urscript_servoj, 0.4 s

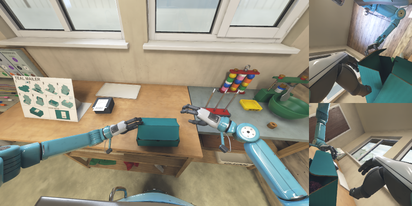R joints 4 36 -9 114 100 -39 -69, 442 -142 214, 49 57 -65, 26 62 74, 57, tips 15 11 125, 22 83 126, 4 82 125. L joints 40 50 -82 86 26 50 6, 432 113 135, 53 -75 -40, 5 50 -86, 57, tips 15 -11 124, 21 -83 125, 4 -83 126. Torso joints 416. Base. Head 3 45. Camera 116 4 626, 71 4 -71, 5 -100 0
servoj([0.0630, 0.6211, -0.1643, 1.9924, 1.7469, -0.6848, -1.2111]) # right
rq_move(104) # right
set_thumb([0.015, 0.011, 0.125]) # right
set_index([0.022, 0.083, 0.126]) # right
set_middle([0.004, 0.082, 0.125]) # right
servoj([0.7044, 0.8799, -1.4359, 1.4998, 0.4563, 0.8783, 0.1100]) # left
rq_move(103) # left
set_thumb([0.015, -0.011, 0.124]) # left
set_index([0.021, -0.083, 0.125]) # left
set_middle([0.004, -0.083, 0.126]) # left
set_torso([0.416])
set_base([0.000, 0.000, 0.0000])
set_head([0.0528, 0.7865])

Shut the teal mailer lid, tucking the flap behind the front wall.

servoj([0.1887, 0.6546, -0.3224, 2.2778, 0.9046, -0.7766, -0.1992]) # right
rq_move(105) # right
set_thumb([0.014, 0.011, 0.125]) # right
set_middle([0.004, 0.083, 0.125]) # right
servoj([0.7049, 0.8819, -1.4363, 1.5005, 0.4550, 0.8807, 0.1107]) # left
rq_move(105) # left
set_index([0.021, -0.080, 0.125]) # left
set_base([0.000, 0.000, -0.0001])
